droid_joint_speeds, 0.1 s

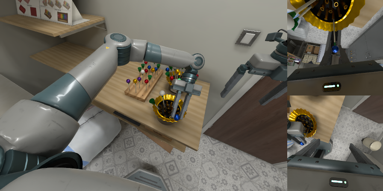R joints 123 53 -108 118 111 -89 62, 504 -282 326, 0 0 -100, 0 -100 0, 128. L joints 93 4 -103 81 136 -94 84, 434 -60 198, -69 7 -72, 10 -98 -20, 30. Torso joints 772. Base. Camera 132 20 645, 64 19 -75, 28 -96 0

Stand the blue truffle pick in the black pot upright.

[0.01, 0.00, 0.01, -0.01, 0.01, -0.01, 0.00, 0.00, -0.01, -0.03, -0.14, -0.10, 0.01, 0.04, -0.15, 0.78, -0.008, 0.000, 0.000, 0.00]
